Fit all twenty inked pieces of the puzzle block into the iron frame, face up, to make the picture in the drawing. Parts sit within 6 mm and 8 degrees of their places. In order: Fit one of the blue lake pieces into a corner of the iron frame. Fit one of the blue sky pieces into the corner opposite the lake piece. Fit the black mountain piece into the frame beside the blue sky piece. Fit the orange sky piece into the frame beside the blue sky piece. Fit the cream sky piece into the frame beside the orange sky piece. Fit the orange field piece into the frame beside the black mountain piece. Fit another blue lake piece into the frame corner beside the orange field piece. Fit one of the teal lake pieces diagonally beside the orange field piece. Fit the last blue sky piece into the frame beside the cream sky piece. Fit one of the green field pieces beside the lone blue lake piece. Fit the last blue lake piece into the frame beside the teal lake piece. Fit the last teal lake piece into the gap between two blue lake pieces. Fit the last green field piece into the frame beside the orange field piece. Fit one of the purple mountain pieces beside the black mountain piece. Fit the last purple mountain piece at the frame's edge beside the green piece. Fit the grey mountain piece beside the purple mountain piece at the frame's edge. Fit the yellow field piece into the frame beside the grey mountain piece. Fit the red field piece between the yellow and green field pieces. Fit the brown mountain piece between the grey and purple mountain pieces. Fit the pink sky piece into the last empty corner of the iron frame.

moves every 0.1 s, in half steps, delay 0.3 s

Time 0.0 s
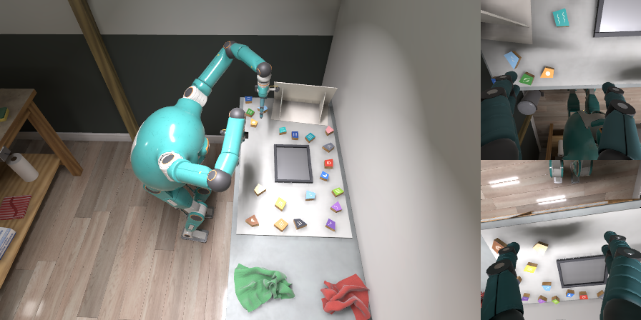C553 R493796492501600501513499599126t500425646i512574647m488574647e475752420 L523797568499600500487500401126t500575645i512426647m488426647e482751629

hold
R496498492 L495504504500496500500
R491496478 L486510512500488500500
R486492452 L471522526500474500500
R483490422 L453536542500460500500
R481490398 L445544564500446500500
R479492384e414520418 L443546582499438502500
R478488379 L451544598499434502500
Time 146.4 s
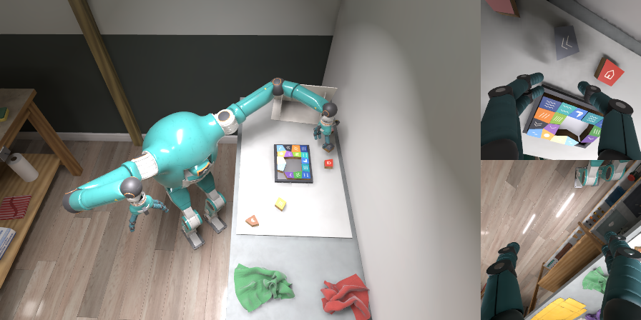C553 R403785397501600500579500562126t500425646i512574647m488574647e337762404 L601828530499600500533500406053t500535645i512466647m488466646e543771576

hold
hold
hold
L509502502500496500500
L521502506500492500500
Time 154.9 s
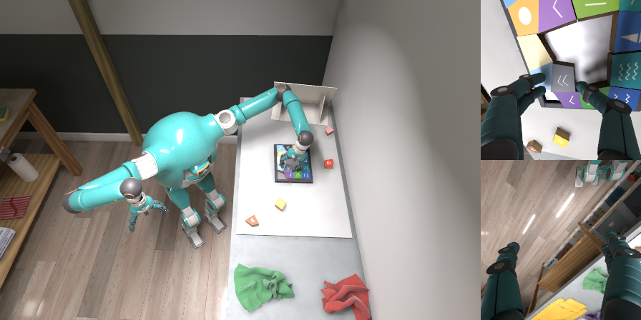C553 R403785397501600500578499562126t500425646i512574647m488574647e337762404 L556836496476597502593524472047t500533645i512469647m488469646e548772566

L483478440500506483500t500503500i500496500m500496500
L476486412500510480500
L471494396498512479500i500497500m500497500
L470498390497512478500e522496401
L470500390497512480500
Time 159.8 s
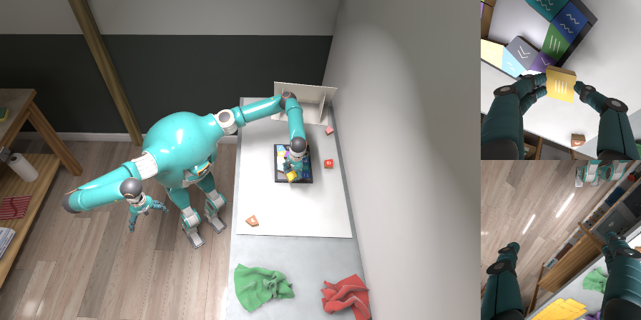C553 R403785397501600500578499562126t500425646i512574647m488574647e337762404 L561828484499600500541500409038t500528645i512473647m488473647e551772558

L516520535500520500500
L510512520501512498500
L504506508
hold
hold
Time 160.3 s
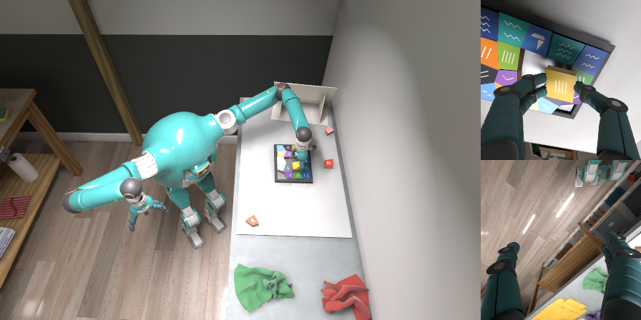C553 R403785397501600500578499562126t500425646i512574647m488574647e337762404 L567833497499600500519501402038t500528645i512473647m488473647e547771568

L500500500
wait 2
L500504500
L498508499500502500500
L498510499
L500512500497502500500
L499514504484500498500
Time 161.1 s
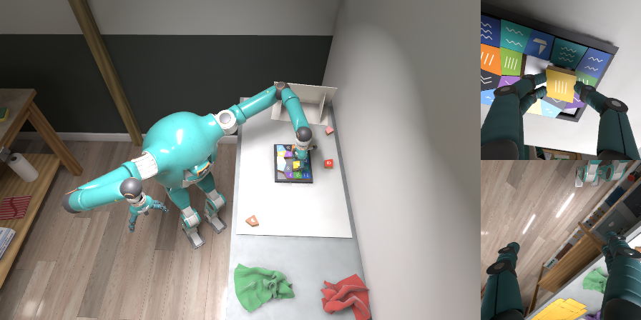C553 R403785397501600500578499562126t500425646i512574647m488574647e337762404 L567834497499600501517501402038t500528645i512473647m488473647e547771568

L497516510472500494500
L498512513465500494500
L498508513465500494500e452492564
L500506507474500495500e465496544
L500504500487500498500
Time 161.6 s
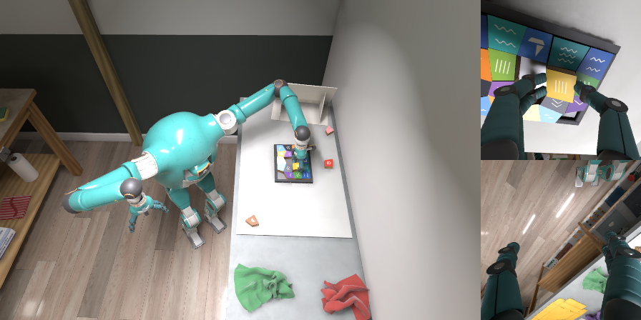C553 R403785397501600500578499562126t500425646i512574647m488574647e337762404 L567838498502599483517483403038t500528645i512473647m488473647e541769578

L500504500496500499500
L498504499t500485496i500512497m500512497
Lt500495499i500504499m500504499
L500500500t500501500i500499500m500499500
Lt500502500i500498500m500498500
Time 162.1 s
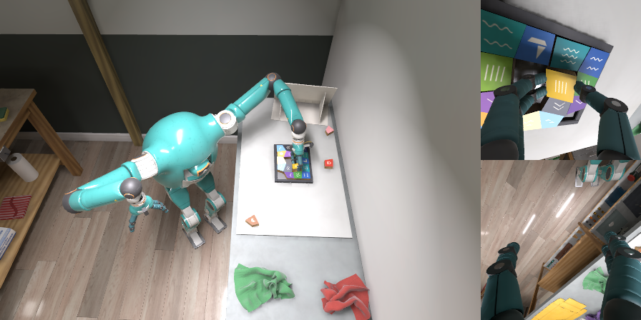C553 R403785397501600500578499562126t500425646i512574647m488574647e337762404 L567839499504595470516470406038t500528645i512473647m488473647e536769584

Lt500503500i500497500m500497500
Lt500503500i500496500m500496500
Lt500503500
hold
hold
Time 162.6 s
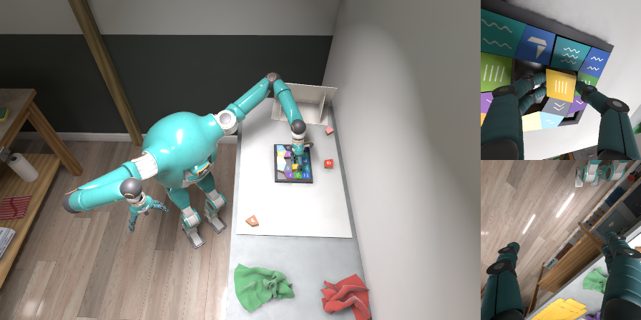C553 R403785397501600500578499562126t500425646i512574647m488574647e337762404 L567839499504595470516470406045t500531645i512469647m488469647e536769584

L501500496t500501500
L502498491
L502498491
L500500493
L501500496
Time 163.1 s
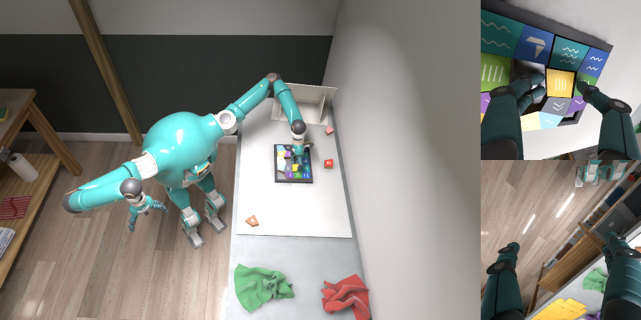C553 R403785397501600500578499562126t500425646i512574647m488574647e337762404 L567839498504595470516470406049t500533645i512467647m488467647e537769583

hold
L500494503
L499490504
L499492504
hold
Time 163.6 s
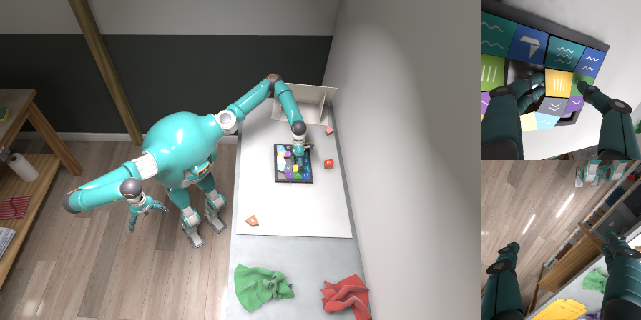C553 R403785397501600500578499562126t500425646i512574647m488574647e337762404 L567838497504595470516470406049t500534645i512467647m488467647e537769583

hold
hold
L500478500
L504458501502496501500
L526460505509482502500
L552474507516466505500t500502500i500498500m500498500
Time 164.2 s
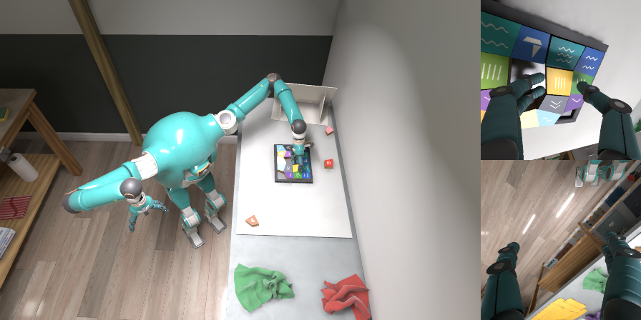C553 R403785397501600500578499562126t500425646i512574647m488574647e337762404 L567836497504595470516470406049t500534645i512467647m488467647e537769583

L574486511521446508500
L588492513522430511500
L592496514520422513500
L591500516518420513500
L590508517512422514500
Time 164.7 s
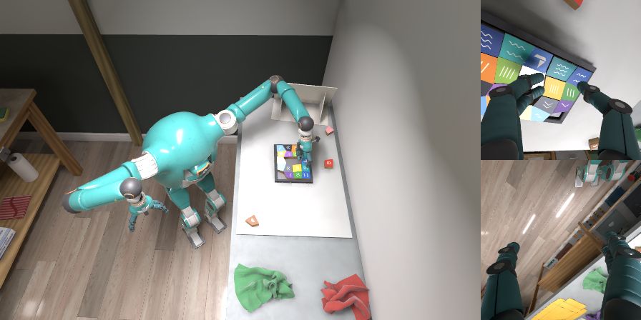C553 R403785397501600500578499562126t500425646i512574647m488574647e337762404 L582829500507599487553486416052t500535645i512466647m488466647e544770574

L585512516507426510500e529512434
L572518514504436505500e521514448
L554522511503448500500e516514462
L536522509501464498500e508510479
L522514504500478497500
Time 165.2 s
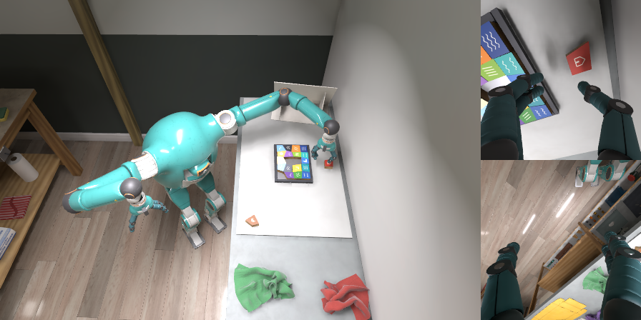C553 R403785397501600500578499562126t500425646i512574647m488574647e337762404 L604830504499600500594501465053t500535645i512466647m488466647e553775556

L509506502
hold
L502500501500500500500
hold
hold
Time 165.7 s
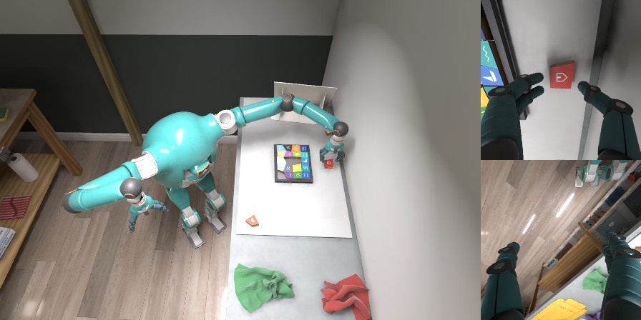C553 R403785397501600500578499562126t500425646i512574647m488574647e337762404 L611834505499600500599501489053t500535645i512466647m488466647e554777553

hold
L498512499
L498526499
L500532500
L500528500t500496500i500504500m500504500
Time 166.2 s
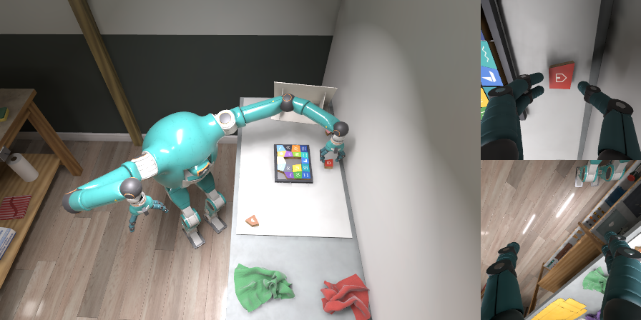C553 R403785397501600500578499562126t500425646i512574647m488574647e337762404 L611834505499600500599501489053t500535645i512465647m488466647e554777553

L500520500t500492500i500507500m500507500
L500514500t500495499i500504499m500504499
Lt500498500i500503500m500503500
Lt500495500i500505500m500505500
Lt500496500
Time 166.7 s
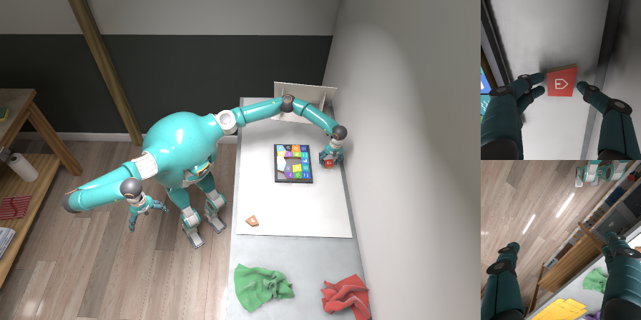C553 R403785397501600500578499562126t500425646i512574647m488574647e337762404 L611842505499600500599501489043t500530645i512470647m488470646e554779553

Lt500501500i500501500
Lt500494498i500505499m500504499
Lt500486496i500510497m500509497
Lt500479493i500515496m500514496
Lt500480494
Lt500480494i500515496m500515496
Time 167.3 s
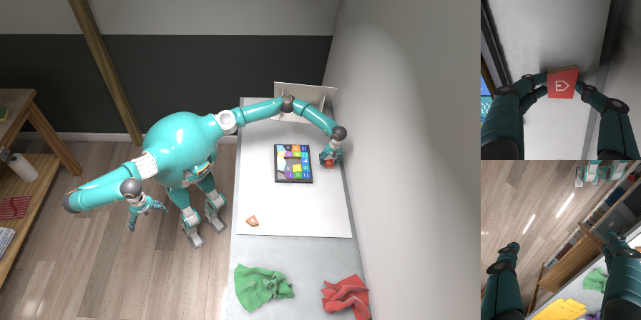C553 R403785397501600500578499562126t500425646i512574647m488574647e337762404 L611842505499600500599501489039t500529645i512472647m488473646e554779553

hold
hold
L500484500
L500468500500502500500
L494460501500516500500
L486460502498534499500
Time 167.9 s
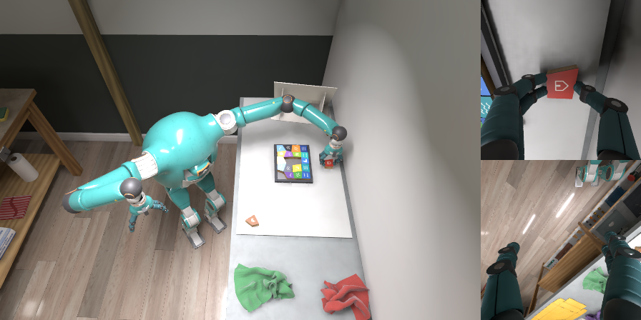C553 R403785397501600500578499562126t500425646i512574647m488574647e337762404 L611841505499600500599501489037t500527645i512473646m488473646e554779553

L480462503498556499500
L476468505501572498500
L472474504501578498500
L466480502500580500500
L462488504499580502500
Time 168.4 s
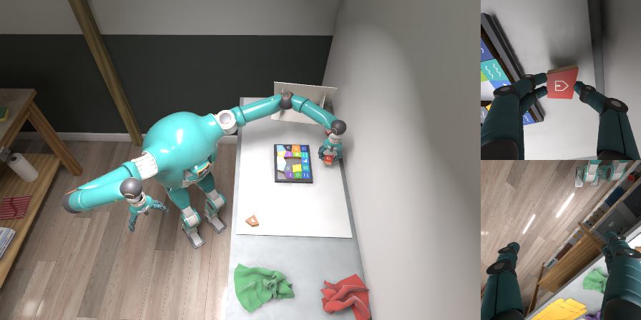C553 R403785397501600500578499562126t500425646i512574647m488574647e337762404 L606830506500600500583500445037t500527645i512473646m488473646e553775557

L460492503499580502500
L460496503500580500500
L459498502500580500500
L459498502500578500500
L460498500500578500500
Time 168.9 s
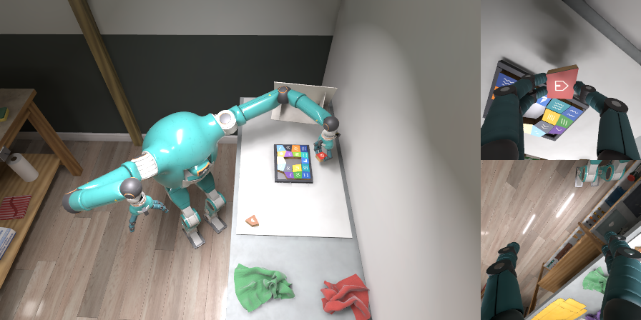C553 R403785397501600500578499562126t500425646i512574647m488574647e337762404 L596827507500600499522499402037t500527645i512473646m488473646e549773564

L459500502502580501500
L459502502502582501500
L459502502500580500500
L456504502500580500500
L458506503500580500500
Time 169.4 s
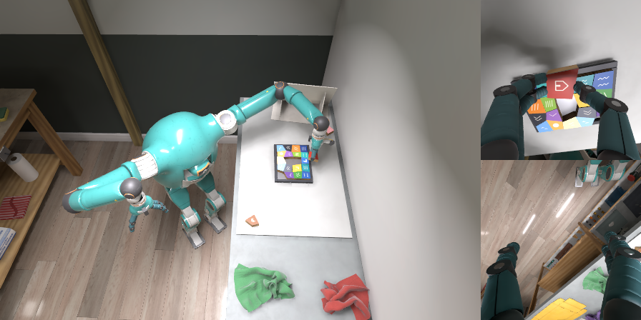C553 R403785397501600500578499562126t500425646i512574647m488574647e337762404 L584827507499600500449500414037t500527645i512473646m488473646e546771570

L459508502500578500500
L460514503500578500500
L465516504502576501500
L470516503502566501500e494504511
L478516503500552500500
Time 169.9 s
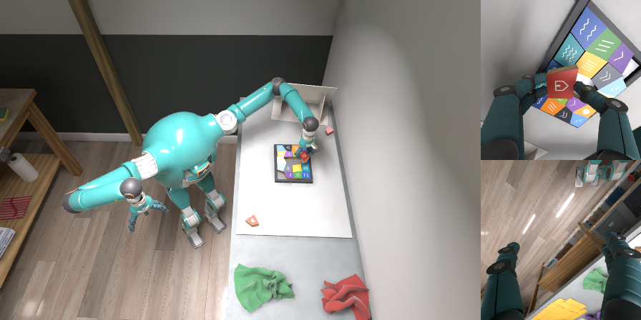C553 R403785397501600500578499562126t500425646i512574647m488574647e337762404 L574829508500600500406500465037t500527645i512473646m488473646e542769576

L486512502499536502500
L492508501499522502500
L496504499500510500500
hold
hold
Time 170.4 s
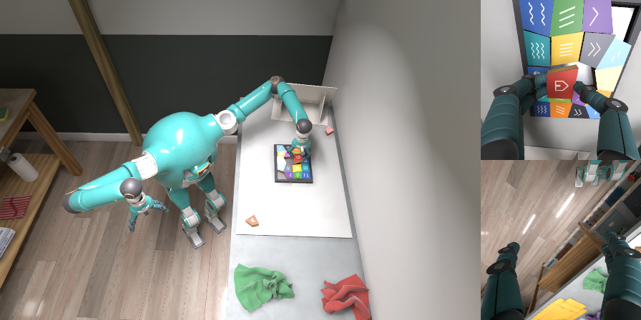C553 R403785397501600500578499562126t500425646i512574647m488574647e337762404 L568833509499600500400499509037t500527645i512473646m488473646e541769578

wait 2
L500502500500504500500
L498506499501506498500
L498510499
L497514500500502497500
L494516501498500483500
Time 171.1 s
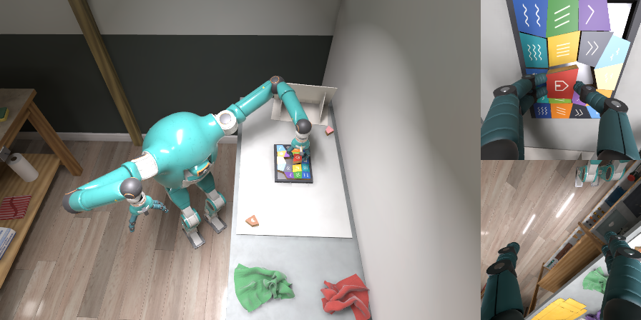C553 R403785397501600500578499562126t500425646i512574647m488574647e337762404 L568833509500600500401499511037t500527645i512473646m488473646e541769578

L490516503496500469500
L488512503493498462500
L490508503492494464500
L494506501495496474500
L498504499498500486500
